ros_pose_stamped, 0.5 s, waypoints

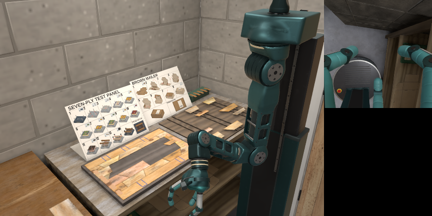R 408 -75 114, 35 -15 -93, -41 -91 -1, 80, tips 0 -48 153, 42 24 153, -42 24 152. Base. Camera 976 400 867, -63 -64 -44, -70 71 -3
pose: {position: {x: 0.4077, y: -0.0754, z: 0.1144}, orientation: {x: 0.959, y: -0.208, z: 0.188, w: 0.036}}
gripper: {position: 0.0799}
thumb: {thumb_x: 0.0000, thumb_y: -0.0482, thumb_z: 0.1525}
index: {index_x: 0.0419, index_y: 0.0242, index_z: 0.1526}
middle: {middle_x: -0.0417, middle_y: 0.0241, middle_z: 0.1520}
base: {forward: 0.0000, left: 0.0000, turn_left: 0.000}

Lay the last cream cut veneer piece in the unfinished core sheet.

pose: {position: {x: 0.3417, y: -0.2524, z: 0.1319}, orientation: {x: 0.934, y: -0.101, z: 0.238, w: 0.246}}
thumb: {thumb_x: 0.0000, thumb_y: -0.0483, thumb_z: 0.1525}
index: {index_x: 0.0423, index_y: 0.0241, index_z: 0.1526}
middle: {middle_x: -0.0408, middle_y: 0.0240, middle_z: 0.1520}
base: {forward: -0.0002, left: 0.0000, turn_left: 0.000}
